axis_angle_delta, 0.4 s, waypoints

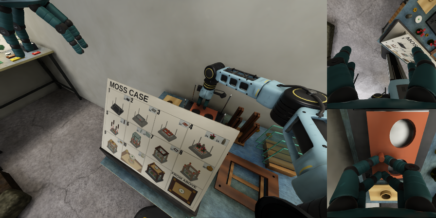R 586 -308 93, 2 1 -100, -78 63 -1, 4, tips 19 -10 130, 19 10 131, -19 5 130, -19 -5 130. L 486 214 482, 0 0 -100, 0 -100 0, 112, tips 19 66 131, 19 -66 131, -19 -66 131, -19 66 131. Base. Head -8 48. Camera 133 -12 601, 66 -10 -74, -15 -99 0

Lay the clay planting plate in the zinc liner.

right position: -0.1 0.0 -0.8; gripper: 0.0; thumb: 0.0 2.3 -1.2; index: 0.0 -3.9 -2.8; middle: 0.0 -3.1 -2.5; ring: 0.0 3.1 -2.5
left position: 0.0 0.0 0.0; rotation: 0.16 -0.99 0.04 0.1
base: 0.0 0.0 0.0
